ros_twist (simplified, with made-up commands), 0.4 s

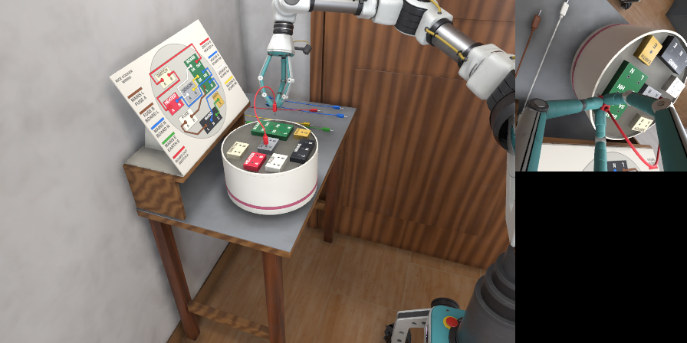R 696 -293 947, -1 49 -87, 4 87 49, 4, tips 0 -4 196, 9 4 198, -10 5 198. Base. Camera 351 764 1553, 29 -73 -61, -94 -32 -7

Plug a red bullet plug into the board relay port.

twist: {linear: {x: 0.041, y: 0.086, z: -0.007}, angular: {x: -0.10, y: -0.09, z: -0.56}}
gripper: {position: 0.005}
thumb: {thumb_x: 0.000, thumb_y: -0.001, thumb_z: 0.002}
index: {index_x: -0.003, index_y: 0.003, index_z: 0.000}
middle: {middle_x: 0.000, middle_y: 0.000, middle_z: 0.000}
cmd_vel: {linear: {x: 0.000, y: 0.000}, angular: {z: 0.000}}
